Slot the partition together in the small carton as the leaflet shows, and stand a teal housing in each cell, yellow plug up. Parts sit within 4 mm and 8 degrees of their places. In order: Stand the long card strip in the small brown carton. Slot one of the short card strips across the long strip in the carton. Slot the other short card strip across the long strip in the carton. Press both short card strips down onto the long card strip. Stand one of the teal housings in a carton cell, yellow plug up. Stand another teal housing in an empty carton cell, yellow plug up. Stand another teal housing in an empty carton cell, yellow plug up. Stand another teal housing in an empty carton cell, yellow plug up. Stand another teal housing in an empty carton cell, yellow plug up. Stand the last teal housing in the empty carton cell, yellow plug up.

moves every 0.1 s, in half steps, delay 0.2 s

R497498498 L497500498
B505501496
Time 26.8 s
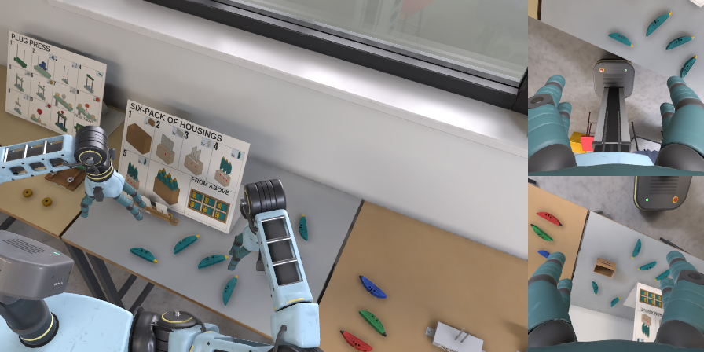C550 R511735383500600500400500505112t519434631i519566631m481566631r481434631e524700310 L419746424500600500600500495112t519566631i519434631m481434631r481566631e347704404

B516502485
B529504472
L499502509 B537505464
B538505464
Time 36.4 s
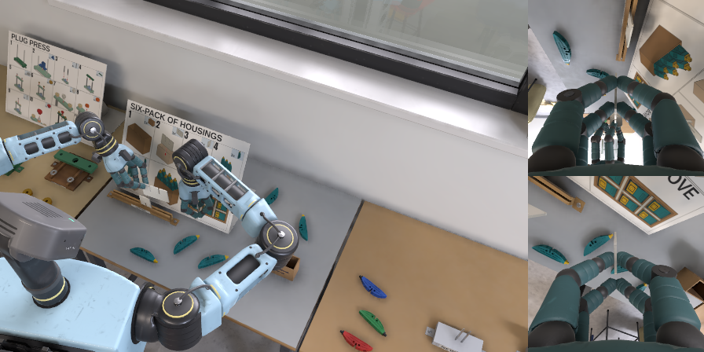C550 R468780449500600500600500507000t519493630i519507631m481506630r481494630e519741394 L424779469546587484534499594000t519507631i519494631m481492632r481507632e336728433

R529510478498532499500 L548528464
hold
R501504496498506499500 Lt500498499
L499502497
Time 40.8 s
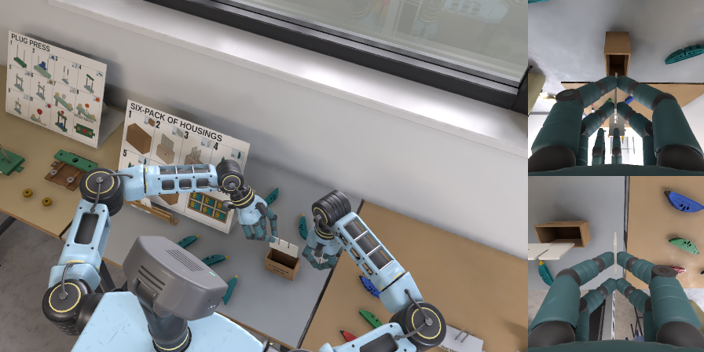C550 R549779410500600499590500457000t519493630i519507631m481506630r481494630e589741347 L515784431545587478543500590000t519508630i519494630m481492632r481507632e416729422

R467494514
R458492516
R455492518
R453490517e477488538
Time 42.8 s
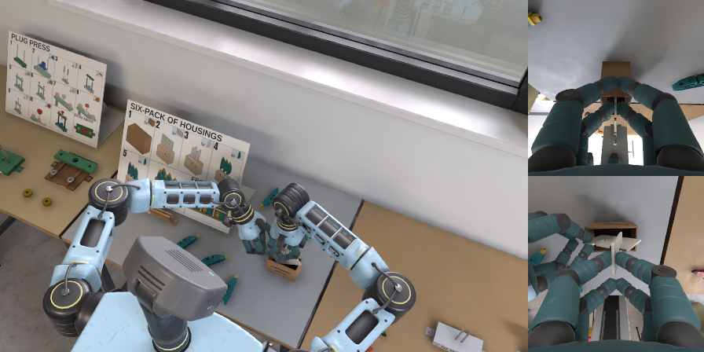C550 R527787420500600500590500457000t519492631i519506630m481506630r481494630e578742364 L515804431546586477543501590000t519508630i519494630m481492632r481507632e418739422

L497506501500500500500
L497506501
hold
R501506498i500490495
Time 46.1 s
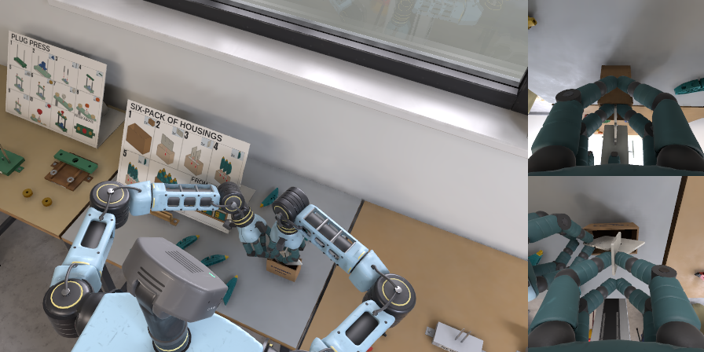C550 R527789420500600501590500457000t519491631i519505630m481506630r481494630e578743363 L515806431546586477543501590000t519508630i519494630m481492631r481507631e419740422

Rt500510496i500491496
hold
hold
hold
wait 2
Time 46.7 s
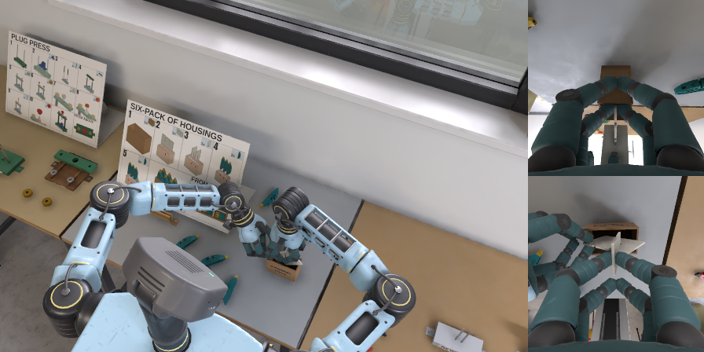C550 R527789420500600501590500457000t519492631i519506630m481506630r481494630e578743363 L515806431546586477543501590000t519508630i519494630m481492631r481507631e419740422

hold
hold
hold
hold
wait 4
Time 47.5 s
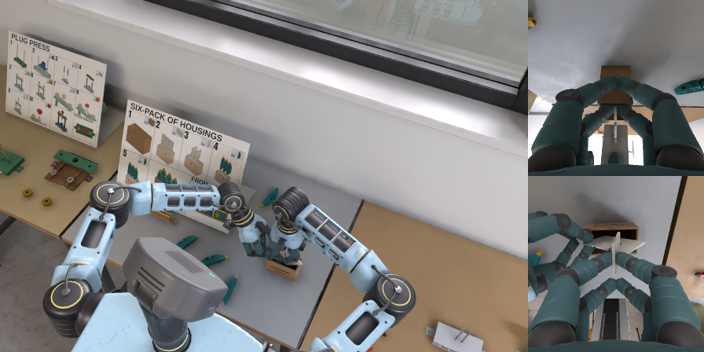C550 R527789420500600501590500457000t519492631i519506630m481506630r481494630e578743363 L515806431546586477543501590000t519508630i519494630m481492631r481507631e419740422

hold
hold
hold
hold
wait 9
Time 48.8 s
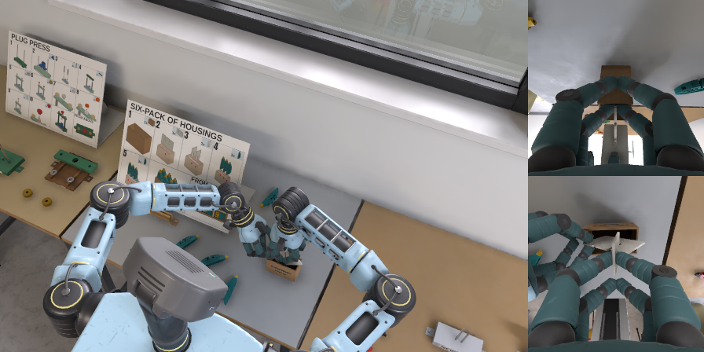C550 R527789420500600500590500457000t519492631i519506630m481506630r481494630e578743363 L515806431546586477543501590000t519508630i519494630m481492631r481507631e419740422

hold
hold
hold
hold
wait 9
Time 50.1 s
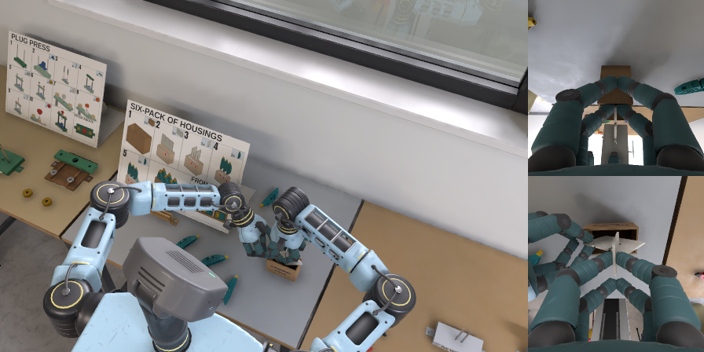C550 R527789420500600500590500457000t519492631i519506630m481506630r481494630e578743363 L515806431546586477543501590000t519508630i519494630m481492631r481507631e419740422

hold
hold
hold
hold
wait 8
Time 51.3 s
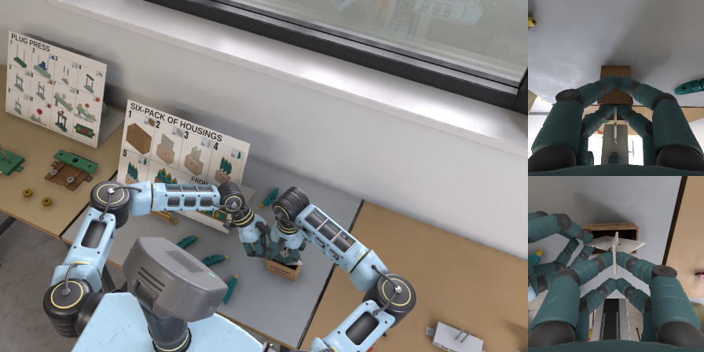C550 R527789420500600500590500457000t519492631i519506630m481506630r481494630e578743363 L515806431546586477543501590000t519508630i519494630m481492631r481507631e419740422

hold
hold
hold
hold
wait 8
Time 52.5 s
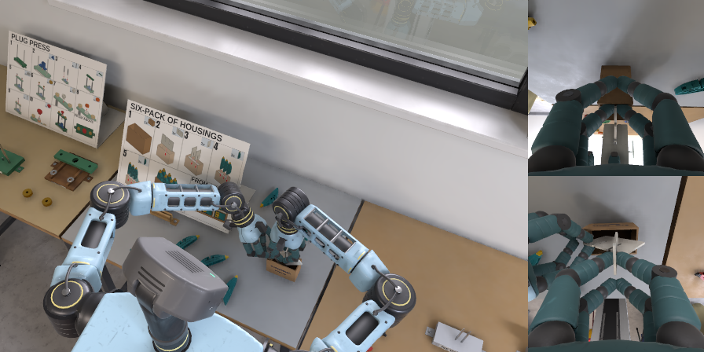C550 R527789420500600500590500457000t519492631i519506630m481506630r481494630e578743363 L515806431546586477543501590000t519508630i519494630m481492631r481507631e419740422

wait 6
Rt500510495i500491496
hold
hold
hold
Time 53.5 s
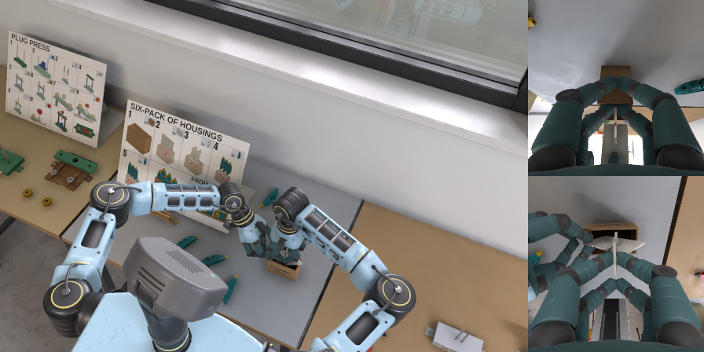C550 R527789420500600500590500457000t519492631i519506630m481506630r481494630e578743363 L515806431546586477543501590000t519508630i519494630m481492631r481507631e419740422

hold
hold
hold
hold
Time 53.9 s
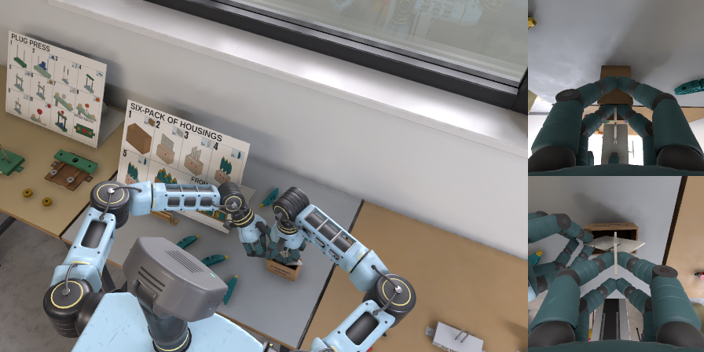C550 R527789420500600500590500457000t519493630i519507630m481506630r481494630e578743363 L515806431546586477543501590000t519508630i519494630m481492631r481507631e419740422

hold
hold
hold
hold
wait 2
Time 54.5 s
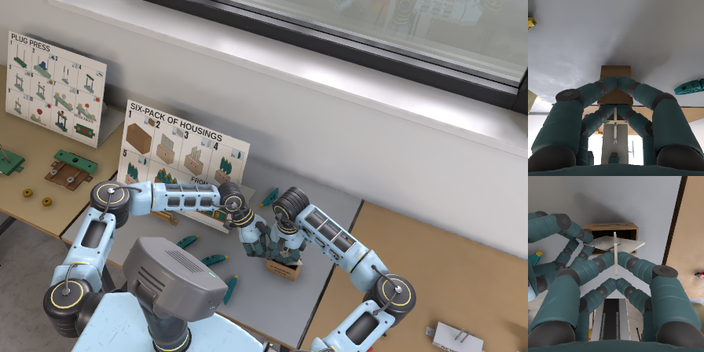C550 R527789420500600500590500457000t519493630i519507630m481506630r481494630e578743363 L515806431546586477543501590000t519508630i519494630m481492631r481507631e419740422

hold
hold
Rt500509496i500489495
hold
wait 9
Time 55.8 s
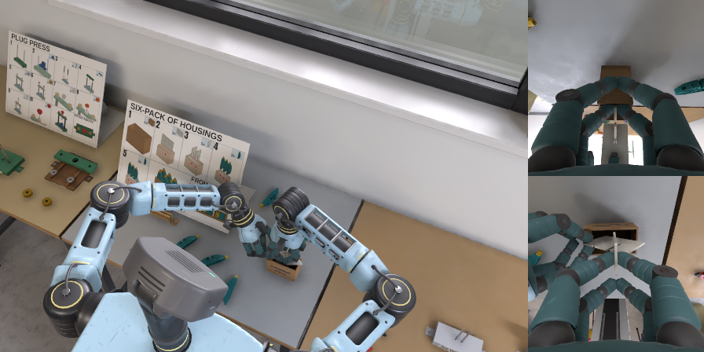C550 R527789420500600500590500457000t519493630i519507630m481506630r481494630e578743363 L515806431546586477543501590000t519508630i519494630m481492631r481507631e419740422

hold
hold
hold
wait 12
Rt500508497i500488495
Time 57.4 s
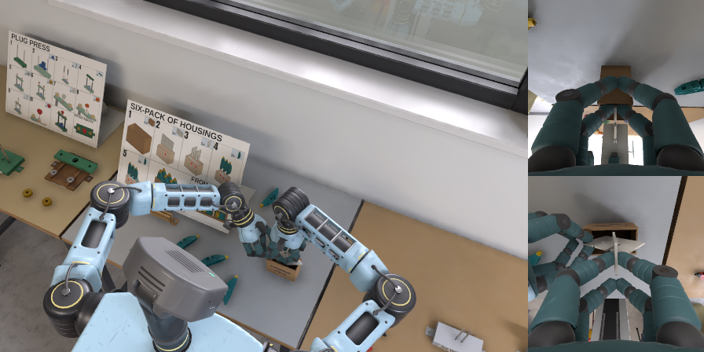C550 R527789420500600500590500457000t519493630i519507630m481506630r481494630e578743363 L515806431546586477543501590000t519508630i519494630m481492631r481507631e419740422

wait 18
R498492499 L496494499
R498484499 L496486499
R502478497 L497478501
R506476494 L498472499
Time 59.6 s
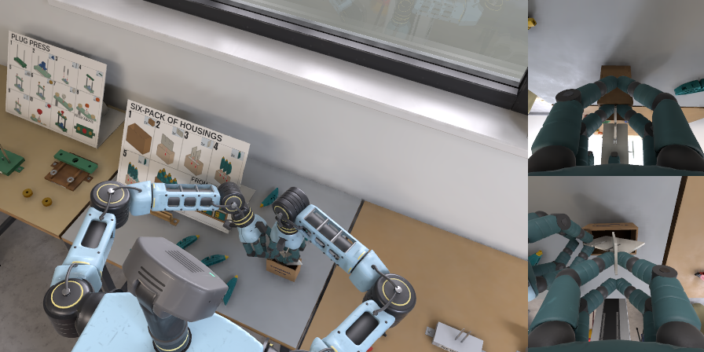C550 R527789420500600500590500457000t519493630i519507631m481506630r481494630e578743363 L515806431546586477543501590000t519508630i519494630m481492631r481507631e418740422

R510478492 L499468497
R513480492 L498466496
R513482492 L498464499
R513486492 L498462499
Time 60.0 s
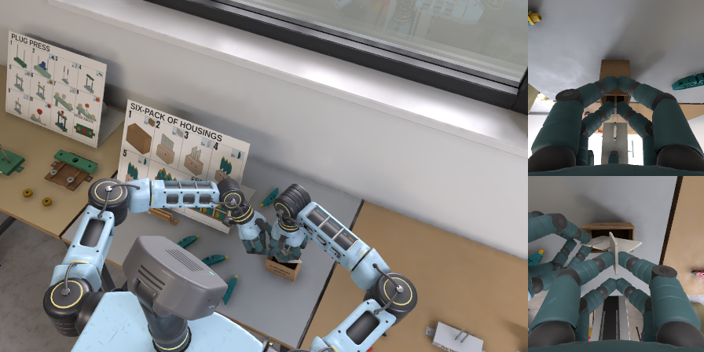C550 R528786420500600500590500457000t519493631i519507631m481506630r481494630e579741363 L515802431546586477543501590000t519508630i519494630m481492631r481507632e418738422

R512488493498500499500 L498464499
R509492494i500486493 L498464499
L498470499
R502498497 L498474499
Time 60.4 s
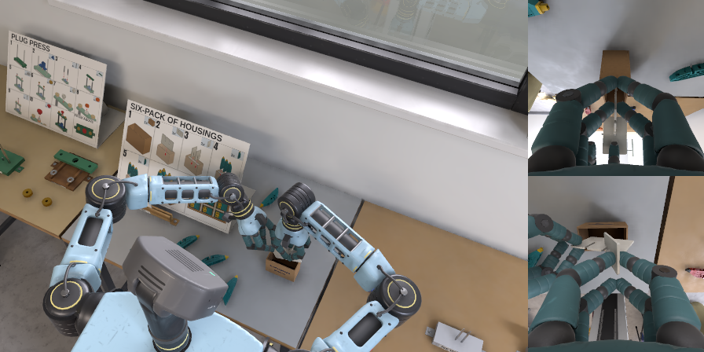C550 R530783419500600500590500457000t519493630i519508631m481506630r481494630e580740362 L515797431546586477542501591000t519508630i519494630m481492632r481507632e417735422

hold
L498490499
R499500497
R499498497
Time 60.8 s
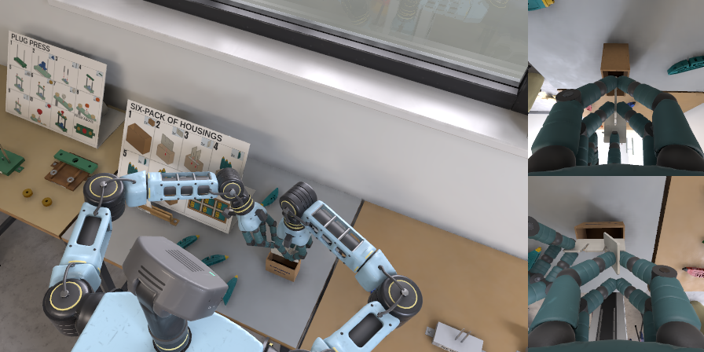C550 R531783418500600499590500457000t519493630i519508631m481506630r481494630e580740361 L515792432546586477543501590000t519508630i519494630m481492632r481507632e417734422

R499488497
R499476497 L498498496
R499464497
R498456499
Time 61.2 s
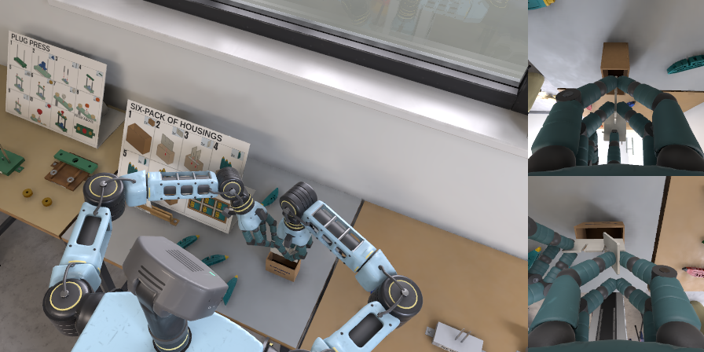C550 R531782418500600499590500457000t519493630i519508631m481506630r481494630e580740361 L515792432546586477543501590000t519508630i519494630m481492632r481507632e417733422

R496458499
R492462502e494472508
R486474503e492470512
R482484505e491476511
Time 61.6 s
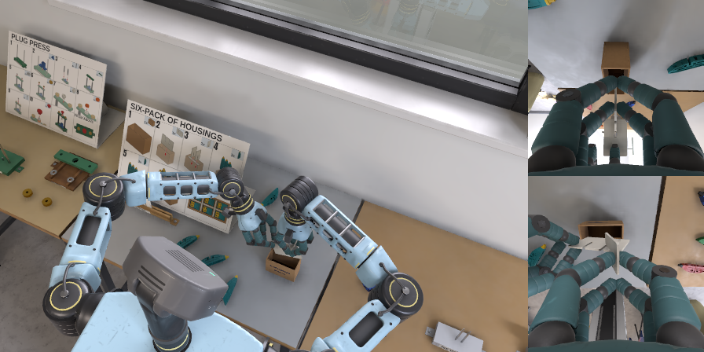C550 R531776418500600500590500457000t519493630i519507631m481506630r481494630e580738362 L515792431546586477543501590000t519508630i519494630m481492632r481507632e417733422

Re492486509
R492494502
hold
hold
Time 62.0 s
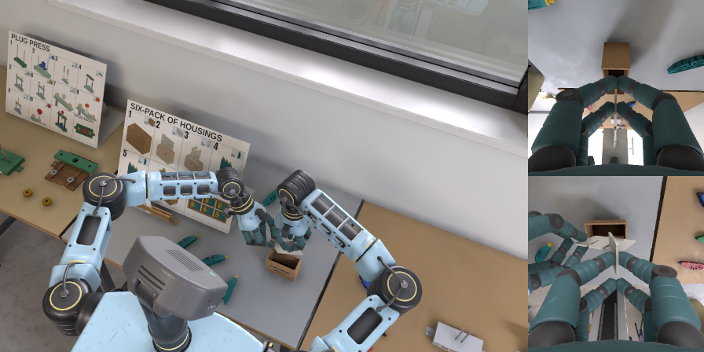C550 R529773419500600499590499457000t519493630i519507631m481506630r481494630e579733363 L515792431546586477543501590000t519508630i519494630m481492632r481507632e417733422

hold
hold
R499504497
R499510497499500497500 L498500499
R498518496
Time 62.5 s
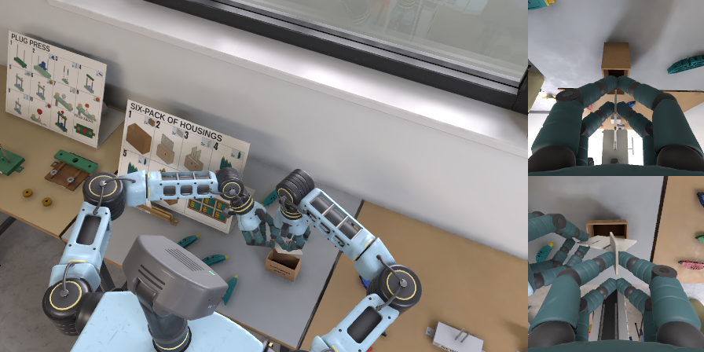C550 R529773419500600499590499457000t519493630i519507631m481506630r481494630e578733364 L515792431546586477543501590000t519508630i519494630m481492632r481507632e417733422

R497522498499500494500t500507497 L498502499
R497526498499500494500 L499504497
R498528499497500493500 L499504497
R498528499 L499504497
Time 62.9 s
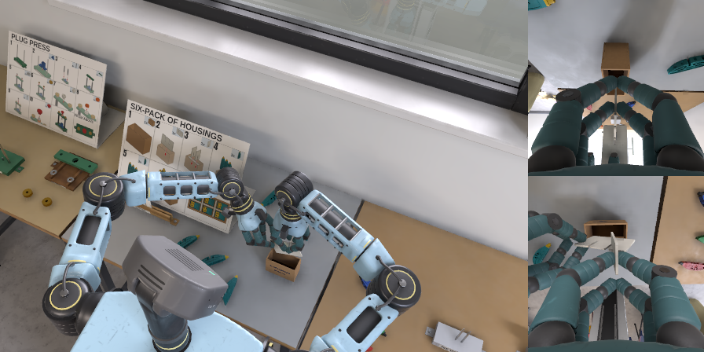C550 R529775419502600499590498457000t519493630i519507631m481506630r481494630e578734364 L515792432546586477543501590000t519508630i519494630m481492632r481507632e417733422

R497526498498500496500 L498504499
R496524499498498496500 L498504499
R496520499
R496516499499500497500
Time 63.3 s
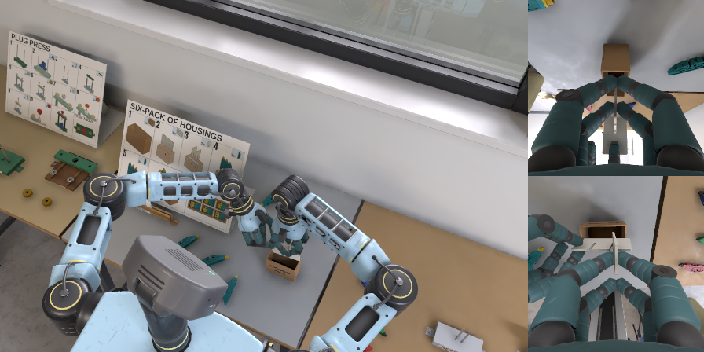C550 R529780419505600498590495457000t519493630i519507631m481506630r481494630e577735365 L515793431546586477543501590000t519508630i519494630m481492632r481507632e417734422

R498510499 L499500497
R499506497
R499502497
hold
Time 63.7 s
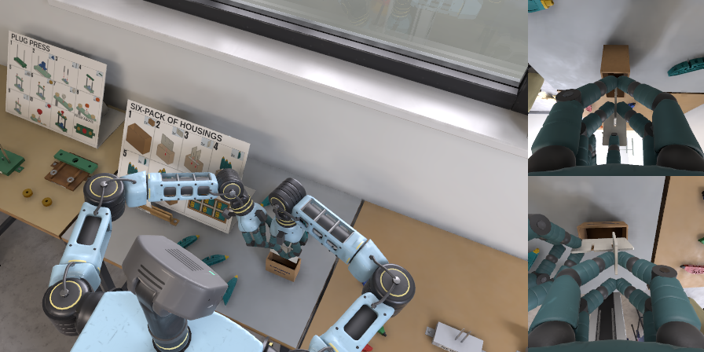C550 R528783420506600497590493457000t519493630i519507631m481506630r481494630e577736366 L515794432546586477543501590000t519508630i519494630m481492632r481507632e417734422

hold
R499502497500498500500 L498502496
R501504496 L499504494
R502506494 L500508493
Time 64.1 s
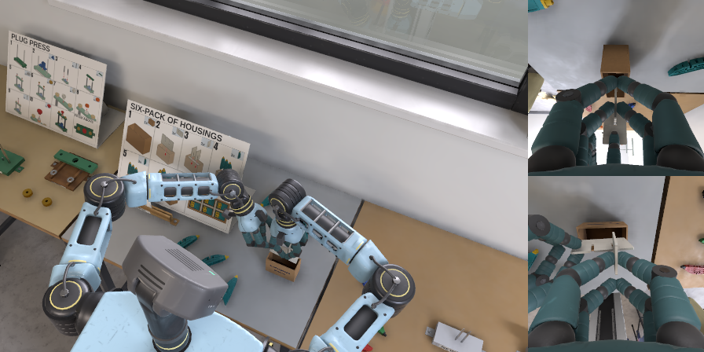C550 R529783419507600497590493457000t519493630i519507631m481506630r481494630e577737365 L515794432546586477543501590000t519508630i519494630m481492632r481507632e417734422

R502506494 L501508496500498500500
R501506496 L501508496
R499506497 L499508497
R498506499 L497510498
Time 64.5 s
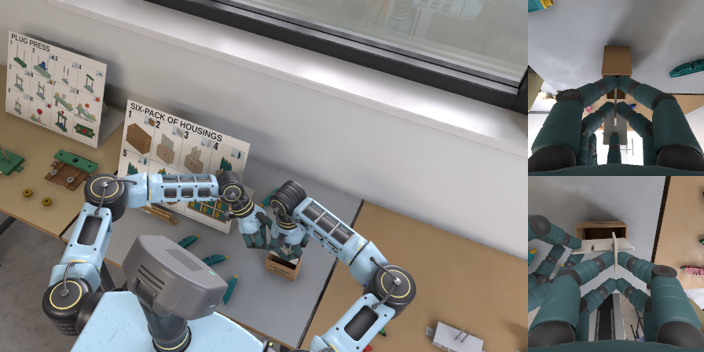C550 R529784419507600497590493458000t519493631i519507631m481506630r481494630e577737365 L515795431546586477542501591000t519508630i519494630m481492632r481507632e417734422

R498508499 L497510498
hold
L498504499
hold
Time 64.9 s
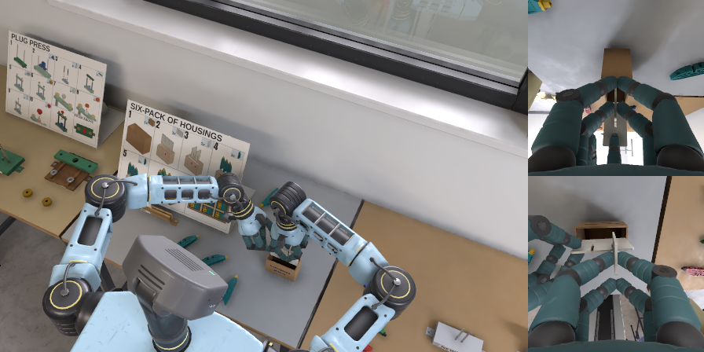C550 R529786419507600497590493458000t519493631i519507631m481506630r481494630e577737365 L515797431546586478542501591000t519508630i519494630m481492632r481507632e417735422

hold
hold
R498502496 L498502496
R497506498 L498506496
R497512498 L497514498
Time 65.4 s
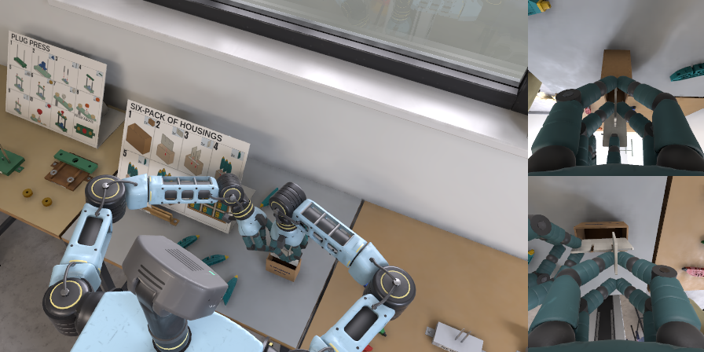C550 R529786419507600497590493458000t519493631i519507631m481506630r481494630e577738365 L515797431546586478542501591000t519508630i519494630m481492632r481507632e417735422

R496518499 L497520498
R493522500 L498524499
R493522500 L498526499
R496520499 L498522499
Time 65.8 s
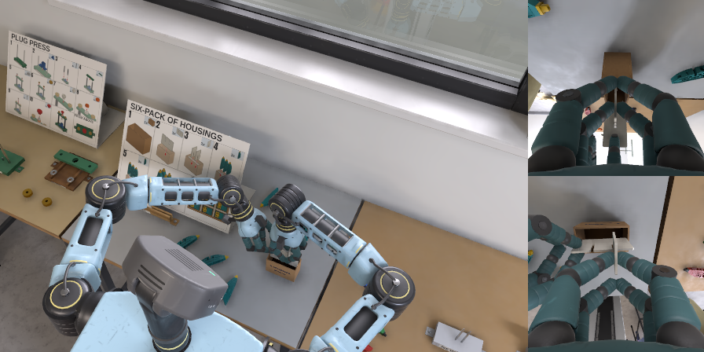C550 R529788419507600497590493458000t519493631i519507631m481506630r481494630e577738365 L515799431546586478542501591000t519508630i519494630m481492632r481507632e417736422

R498516499 L497516498
L498510496
R499504497i500485493
L499500497
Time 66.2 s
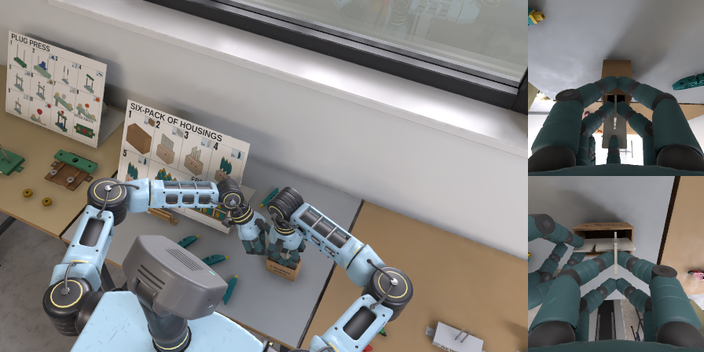C550 R528791419507600497590493458000t519493631i519507631m481506630r481494630e577740365 L514803431546586478542501591000t519508630i519494630m481492632r481507632e417738422

hold
hold
hold
R498498499500498500500
L499498497
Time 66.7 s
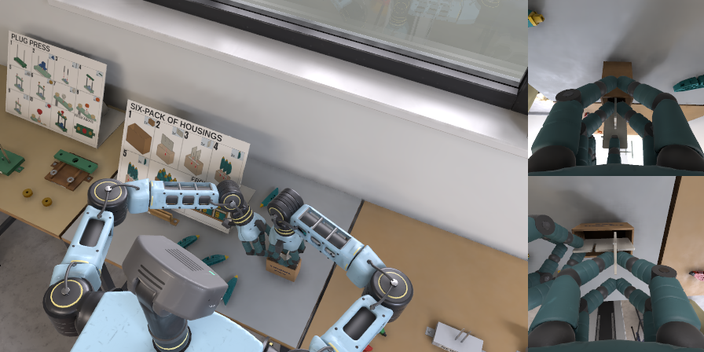C550 R528792419507600497590493458000t519493631i519506631m481506630r481494630e577740365 L514804431546586478542501591000t519508630i519494630m481492632r481507632e417739422

hold
hold
R498502499 L499500497
L501502498
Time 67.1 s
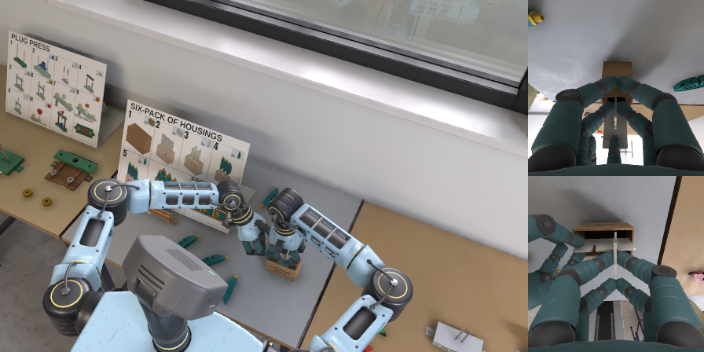C550 R528792419507600497591493458000t519493631i519506631m481506630r481494630e577740365 L514804431546586478542501591000t519508630i519494630m481492632r481507632e417738422

R498504499
R498506499 L500504500
R498508499
R498510499 L498502499
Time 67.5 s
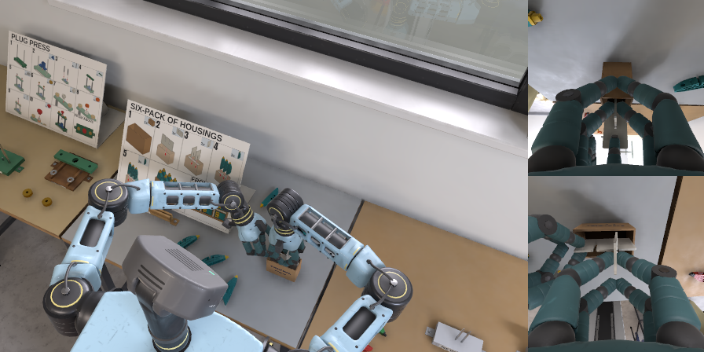C550 R528792419507600497591493458000t519493631i519506631m481506630r481494630e576740365 L515804431546586478542501591000t519508630i519494630m481492632r481507632e418739422

R498510499
R499512497
R499510497
R499510497
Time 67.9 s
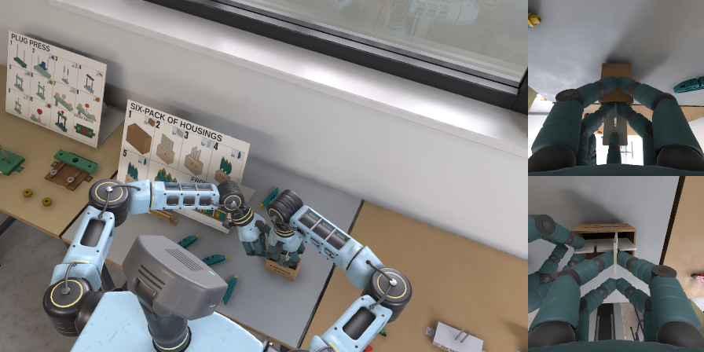C550 R528794420507600497591493458000t519493631i519506631m481506630r481494630e576741365 L515805431546586478542501591000t519508630i519494630m481492632r481507632e418739422

hold
hold
hold
R499500497 Lm500505498r500495498
L499496497t500501500i500499499m500502498r500499498
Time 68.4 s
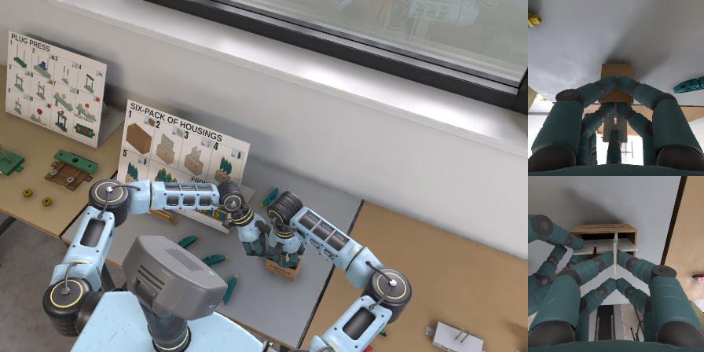C550 R528795419507600497591493458000t519493631i519506631m481506630r481494630e576741365 L515805431546586478542501591000t519508630i519494630m481492632r481507632e418739422

R499502497 L499492497t500503501i500495501m500498499r500503499
R498506499499500497500 L497488498t500504501i500494501m500497500r500504500
R497514498498500496500 L489478502m500497500r500504500
R497518498498500496500 L478470507
R497522498498500496500 L470460509i500499500r500501500
R497522498499500494500 L469456511
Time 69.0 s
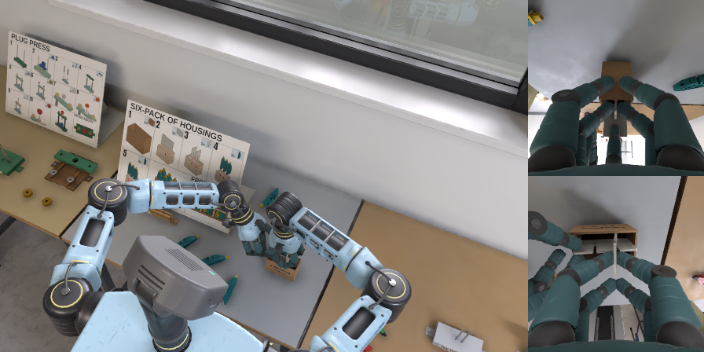C550 R528796419508600497591492458000t519492631i519506631m481506630r481494630e576742366 L514803431546586478542501591005t519511631i519490631m481490631r481511631e417738422

R497520498 L475458510
R498516499499500497500 L480468506
L488478504
hold
